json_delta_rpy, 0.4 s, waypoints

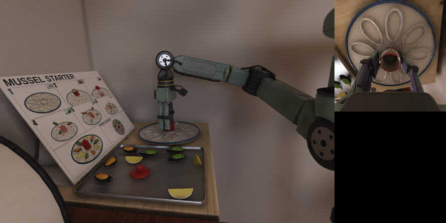R 662 -296 45, -1 0 -100, -26 -97 0, 57. Base. Camera 527 411 270, 18 -95 -24, -98 -18 -5

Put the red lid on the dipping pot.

{"arm": {"position": {"x": -0.2, "y": -0.3, "z": 3.2}, "rotation": {"roll": -0.1, "pitch": -0.5, "yaw": 0.1}, "grip": 0.51}, "base": {"forward": 0.0, "left": -0.9, "turn_left": 0.0}}
